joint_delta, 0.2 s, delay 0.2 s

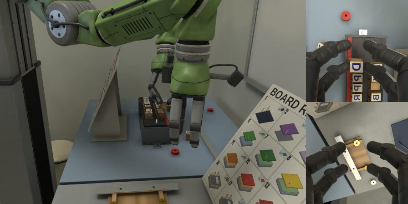R joints 39 -23 69 61 128 137 -161, 377 -442 195, 0 0 -100, -34 -94 0, 28, tips 18 -22 147, 18 21 147, -18 22 147, -18 -22 147. L joints -33 -17 50 68 56 -110 71, 385 -107 142, -5 -39 -92, -100 0 6, 15, tips 19 15 146, 18 -16 146, -18 -17 147, -18 16 147. Torso joints 830. Base. Camera 259 -884 434, 11 93 -36, 99 -11 2

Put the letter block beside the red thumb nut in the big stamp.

R500500502500499501499499t500501500i500500500m500500500r500500500 L666390557556590375422501t500500500i500500500m500504498r500498499 T499 B500500500
